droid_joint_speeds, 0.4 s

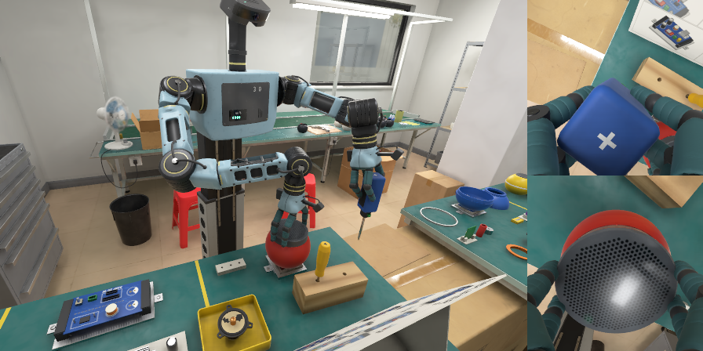R joints 51 21 -65 93 54 -100 133, 453 -56 140, 0 0 -100, 31 -95 0, 100, tips 20 -57 131, 19 60 131, -19 60 131, -19 -57 132. L joints 76 23 -69 83 59 -98 154, 577 109 278, 26 8 -96, 21 -98 -3, 29, tips 20 21 129, 19 -24 131, -19 -15 129, -19 12 127. Torso joints 914. Base. Camera 897 -499 614, -72 54 -43, 58 81 4

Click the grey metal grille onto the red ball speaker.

[0.01, 0.01, 0.02, 0.07, 0.02, -0.05, 0.04, 0.24, 0.000, -0.003, 0.000, 0.000, 0.005, 0.003, 0.000, 0.002, 0.003, 0.000, -0.003, 0.002, -0.01, 0.02, 0.00, 0.05, 0.00, -0.01, 0.03, 0.87, 0.000, 0.000, 0.000, 0.000, 0.000, 0.000, 0.000, 0.000, 0.000, 0.000, 0.000, 0.000, 0.001, 0.000, 0.000, 0.000]
